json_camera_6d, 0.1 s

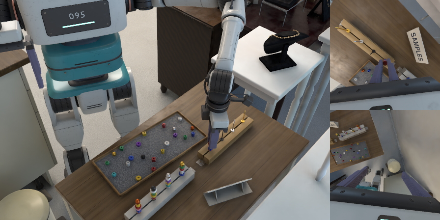R -378 -55 866, 0 70 72, -95 22 -21, 128. L 154 103 1149, 0 70 72, 6 71 -70, 17. Camera 966, 0 -70 -72
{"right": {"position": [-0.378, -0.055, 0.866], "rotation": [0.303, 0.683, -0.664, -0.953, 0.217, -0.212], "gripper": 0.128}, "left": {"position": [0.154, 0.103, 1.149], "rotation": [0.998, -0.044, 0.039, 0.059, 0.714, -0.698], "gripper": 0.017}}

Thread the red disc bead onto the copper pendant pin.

{"right": {"position": [-0.378, -0.055, 0.866], "rotation": [0.302, 0.683, -0.665, -0.953, 0.216, -0.211], "gripper": 0.128}, "left": {"position": [0.154, 0.104, 1.149], "rotation": [0.998, -0.044, 0.040, 0.059, 0.714, -0.698], "gripper": 0.027}}
